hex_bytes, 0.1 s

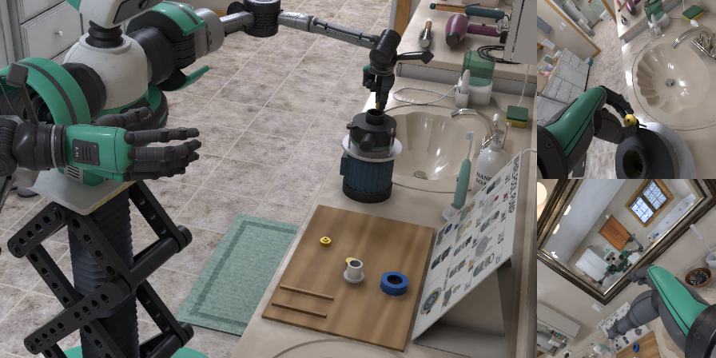R -127 492 963, 74 4 67, 67 -6 -74, 96, tips 15 -12 123, 21 106 124, 4 106 125, -13 107 122, -28 104 102. L 326 846 1824, 0 100 1, -9 1 -100, 19, tips 16 -29 125, 24 -62 126, 6 -64 126, -10 -40 66, -22 -39 59. Base. Camera 1077, 2 51 86, 100 -4 0

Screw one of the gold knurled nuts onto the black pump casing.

8008008008008008000008008008008008008008008008008008008008008008007F98048057F17FDA8CFB68087B67E57F98237F58008227F48008007F38008007F3800800800
